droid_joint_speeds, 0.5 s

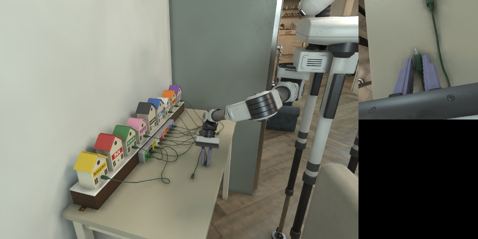R joints -75 96 118 125 -60 -92 -149, 584 230 16, -3 55 -84, 100 7 1, 16. Torso joints 667. Base. Camera 381 1132 642, 32 -86 -40, -94 -33 -3

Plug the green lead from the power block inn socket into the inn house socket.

[-0.04, 0.12, -0.10, 0.04, -0.11, 0.00, 0.12, 1.00, 0.002, 0.000, 0.000, 0.000]
